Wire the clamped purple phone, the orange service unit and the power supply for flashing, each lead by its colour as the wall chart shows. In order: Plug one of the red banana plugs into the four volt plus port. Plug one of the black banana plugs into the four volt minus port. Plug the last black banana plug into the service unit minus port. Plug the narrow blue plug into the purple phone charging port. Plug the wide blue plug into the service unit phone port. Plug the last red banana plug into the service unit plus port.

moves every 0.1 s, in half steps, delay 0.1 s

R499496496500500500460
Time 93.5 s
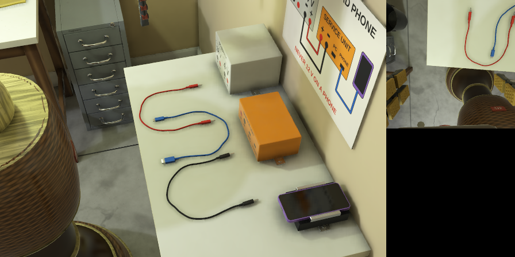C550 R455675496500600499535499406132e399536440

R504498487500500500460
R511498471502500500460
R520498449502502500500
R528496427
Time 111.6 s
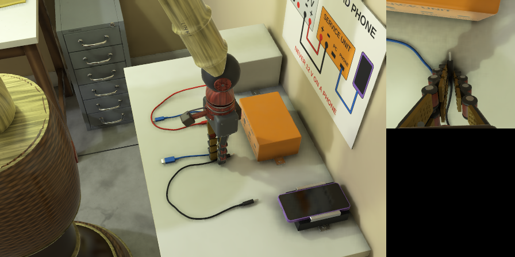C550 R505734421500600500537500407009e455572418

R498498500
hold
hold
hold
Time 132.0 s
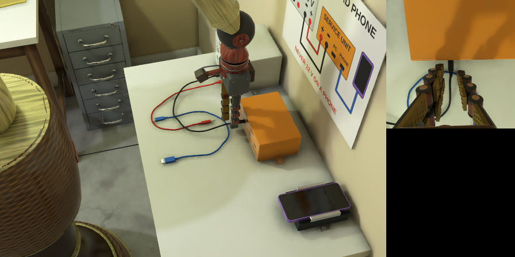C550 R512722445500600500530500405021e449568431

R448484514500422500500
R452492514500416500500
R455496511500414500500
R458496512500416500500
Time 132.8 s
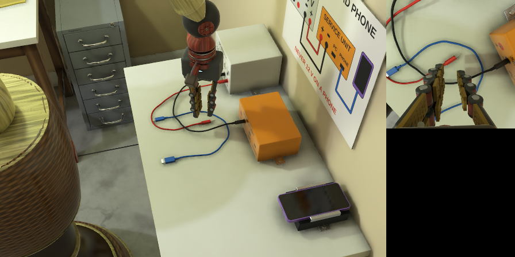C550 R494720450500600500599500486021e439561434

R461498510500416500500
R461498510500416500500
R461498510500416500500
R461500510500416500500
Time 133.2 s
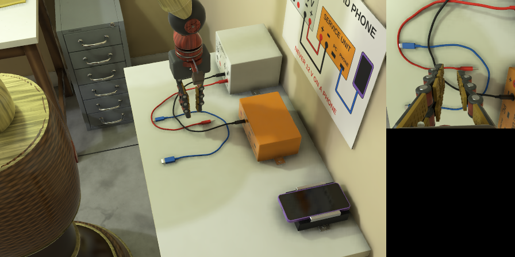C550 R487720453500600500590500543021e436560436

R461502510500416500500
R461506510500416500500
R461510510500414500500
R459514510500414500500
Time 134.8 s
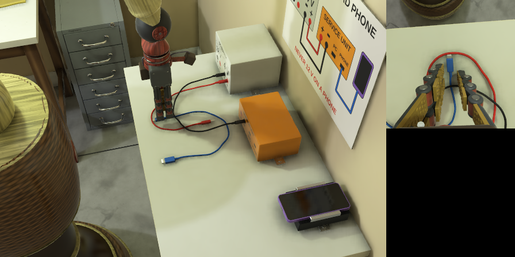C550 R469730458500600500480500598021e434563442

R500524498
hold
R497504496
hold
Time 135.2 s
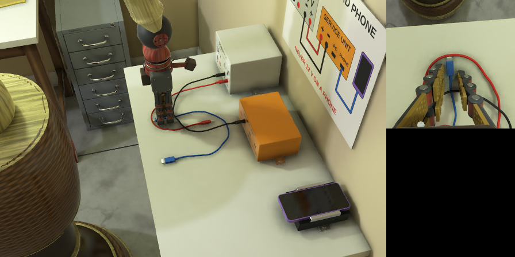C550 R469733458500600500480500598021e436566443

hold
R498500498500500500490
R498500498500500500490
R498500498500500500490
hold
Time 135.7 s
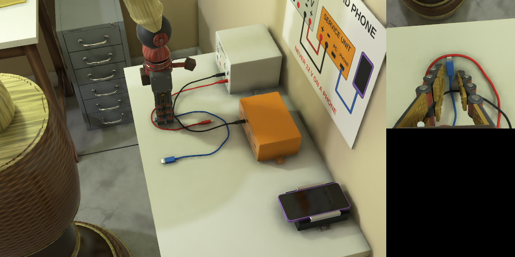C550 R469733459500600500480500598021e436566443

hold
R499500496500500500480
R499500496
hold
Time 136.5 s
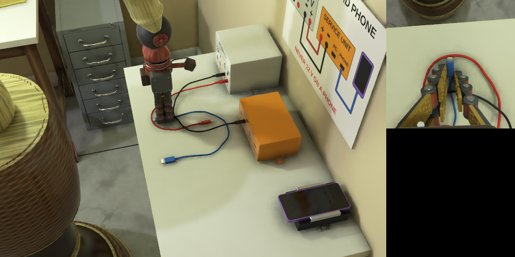C550 R469734458500600500480500598011e436566443

hold
hold
R503482493502504500500
R507462484502512500500
R518440468500530500500
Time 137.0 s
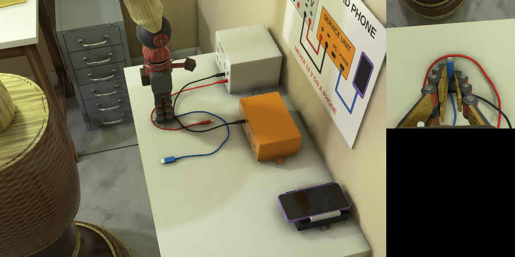C550 R469732458500600500482500598011e435563441

R525434450500550500500
R542444433500568500500
R553466416500580500500
R558486413498586500500
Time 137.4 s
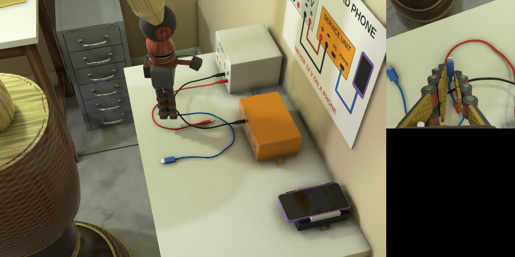C550 R475721448500600501518499598011e432557431

R559494417498586500500
R556498424498586500500
R557498429498586500500
R558498433498586498500
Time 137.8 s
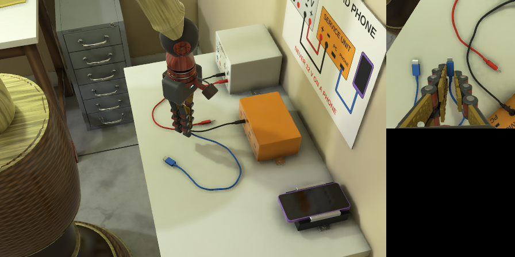C550 R487720432499600501570500571011e438559422

R561496437498584498500
R561496439500584498500
R562496441500586500500
R557498440500586500500
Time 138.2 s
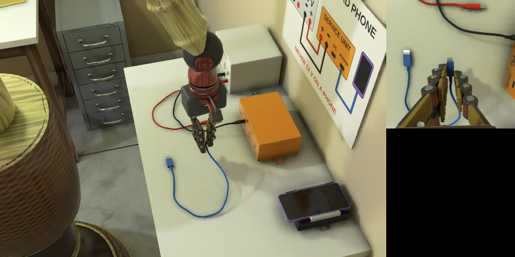C550 R499720419500600501598500520011e443563415

R555498436500586500500
R549498429498584498500
R542498422498586498500
R536498415500586500500
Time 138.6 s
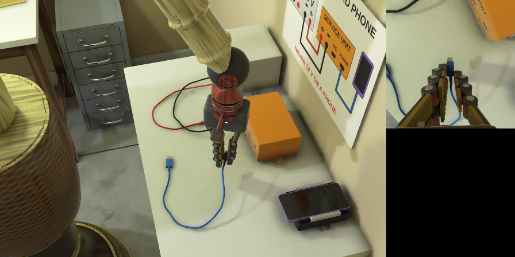C550 R510720406500600500592500462011e448567408

R531498410500586500500
R532500402500584500500
R533502400498582498500
R542510412498572498500
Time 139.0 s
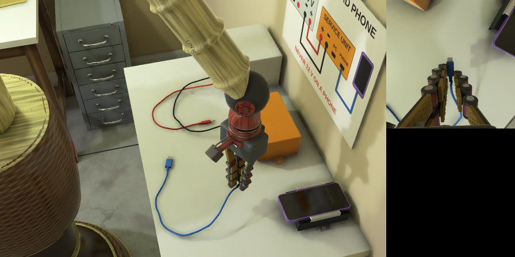C550 R517721387500600501555501417011e452571397

R548516435498558500500
R544522467498536500500
R535518491498516498500
R517508503500504498500
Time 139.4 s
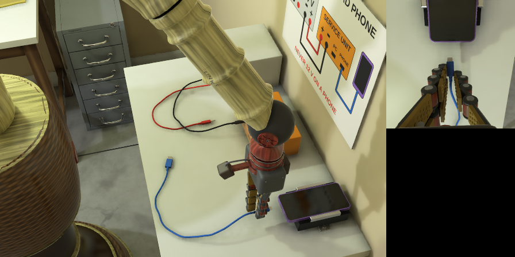C550 R527725375499600500523500403011e457579392

hold
R498496500
hold
hold
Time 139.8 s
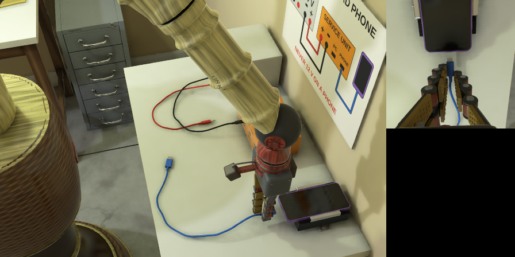C550 R528726375500600500522500402011e458580392

hold
R496496503
R495494505
hold
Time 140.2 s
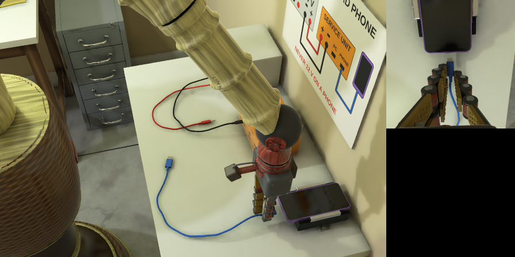C550 R528726376500600500522500403011e458580392

hold
hold
R504496501500498500500
R509496502500496498500
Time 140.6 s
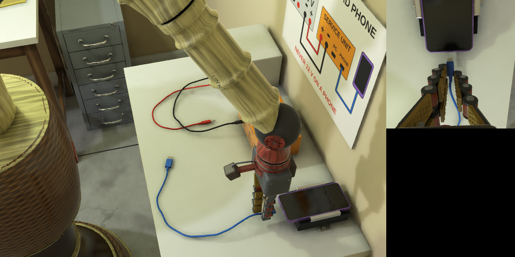C550 R528726376500600500523501403011e458580392

R509496504
R507496505
R507494505
R509492502
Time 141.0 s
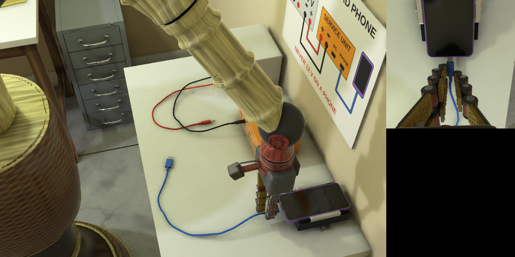C550 R530726377500600500524500403011e459581393

R507492503500500498500
hold
hold
R509492502
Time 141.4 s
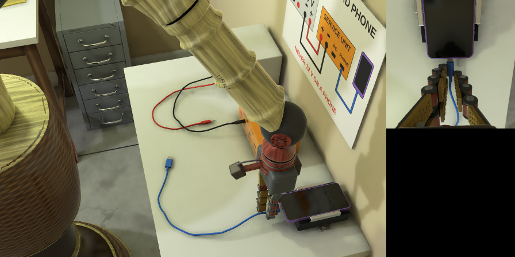C550 R531726377500600500524500403011e459581393

R511490504501500496500
R515490505
R517488505501500494500
R520488506
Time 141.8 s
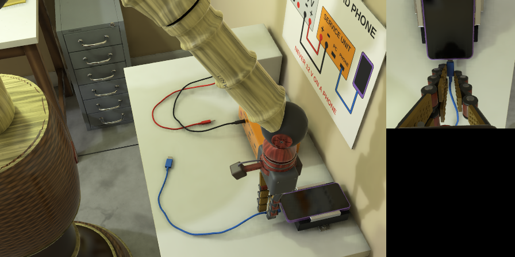C550 R531726377500600500524500403011e460582393

R520488506
R515486505501498494500
hold
R515488505
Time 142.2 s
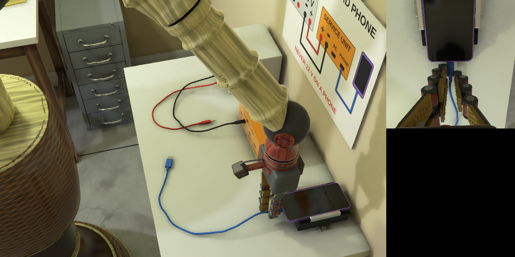C550 R532726377500600500524500403011e460582393

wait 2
R509492504501500496500
R502494502500500498500
R496496501
R492498502498500500500
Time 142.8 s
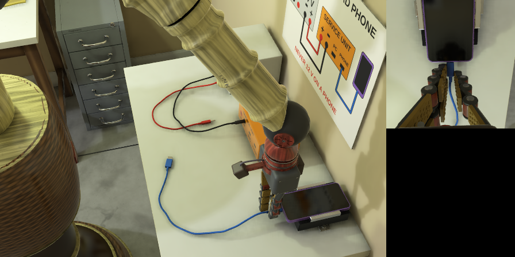C550 R532726377500600500524500403011e460581393

R492500502
R492500502500500502500
hold
hold
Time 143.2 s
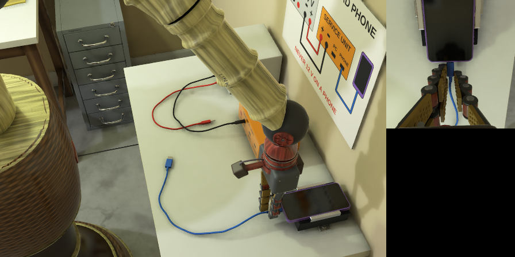C550 R532726377500600500524500403011e459581393

R496496501500500500500
hold
hold
hold
R498496500
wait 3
R496496501500500498512
hold
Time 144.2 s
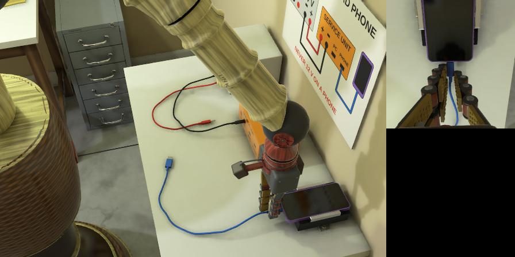C550 R532726377500600500524500403011e459581393

R496496501500500500500
hold
hold
hold
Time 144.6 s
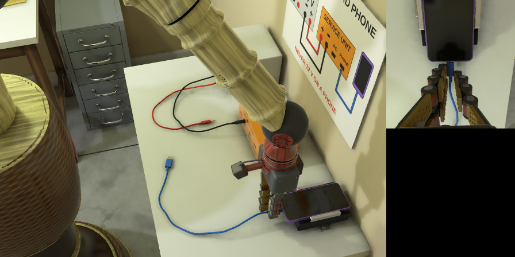C550 R532726377500600500524500403015e459581393

hold
R492488502
R484476503
R465466511500494500500
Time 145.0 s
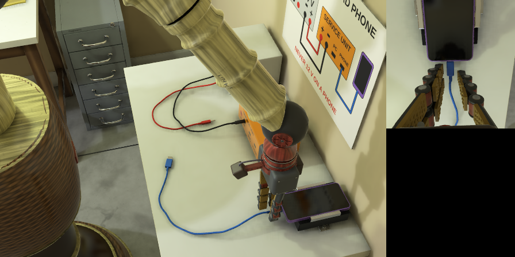C550 R531725377500600500524500403023e458579393

R446464525500486500500
R425472543500472500500
R410484559500460500500
R398494569498446502500
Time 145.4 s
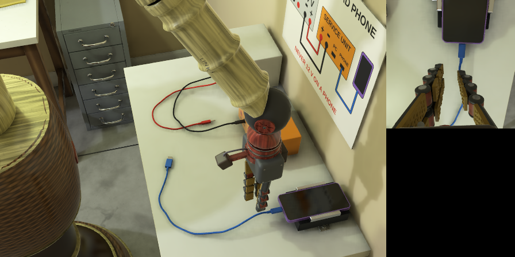C550 R520719383501600500537500407023e450569398

R392498572498438502500
R390498575500432502500
R387500576500430502500
R390502573500432500500
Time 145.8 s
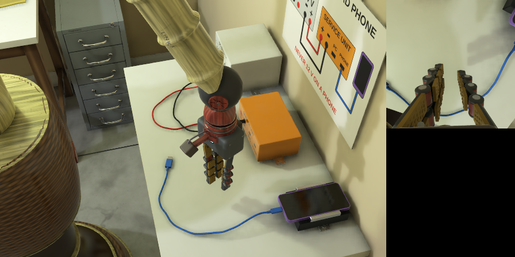C550 R499719397501600500572499431023e440561406

R394508572500436500500
R408518561500446502500
R424528550500458502500
R444532536502472502500
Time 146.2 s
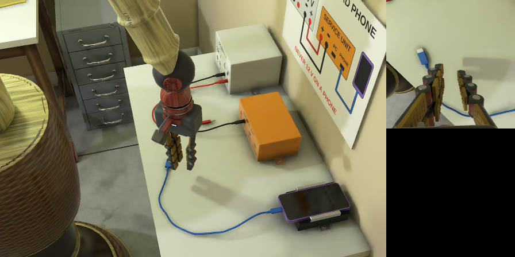C550 R479722410501600499594499466023e434558413

R458530527502482502500
R476518515502490502500
R489508506
hold
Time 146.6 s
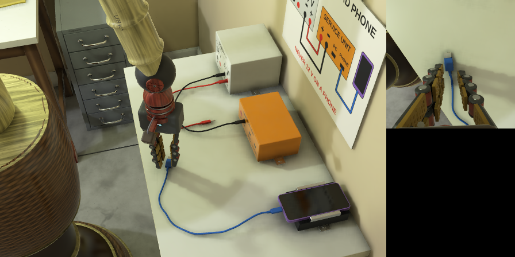C550 R472728415500600500598500478023e435560414

R498498498500500500500
hold
hold
hold
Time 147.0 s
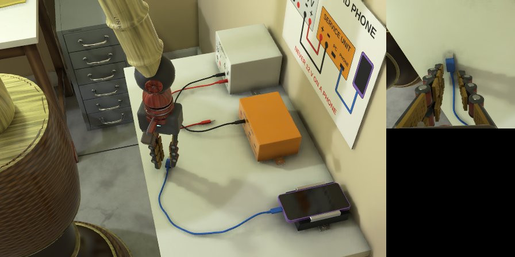C550 R472728415500600500598500478023e436560414

hold
R500496498
hold
R500496498
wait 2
R498500498500498500503
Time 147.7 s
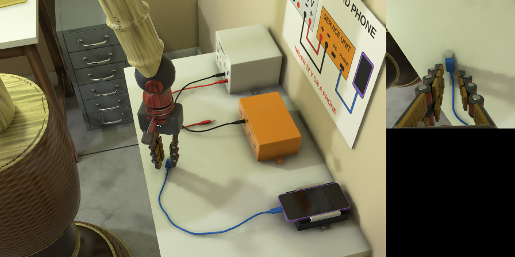C550 R472728415500600500598500478023e436560414

R498510498500496500500
R498522500500494500500
R498526500
R500522500500496498500
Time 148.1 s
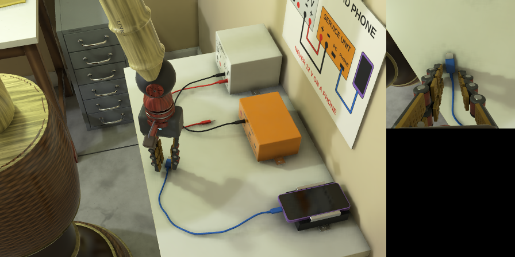C550 R472732415500600500598500481026e438563414

R498512498
hold
R496500501500500500500
hold
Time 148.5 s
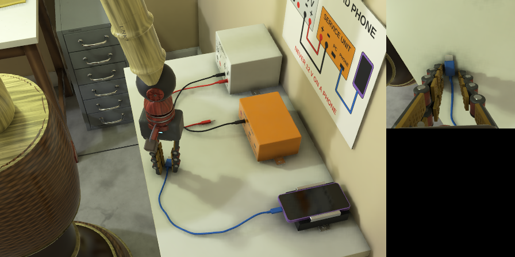C550 R472733415500600500598500482025e439564414

hold
R498500500500500500474
hold
hold
hold
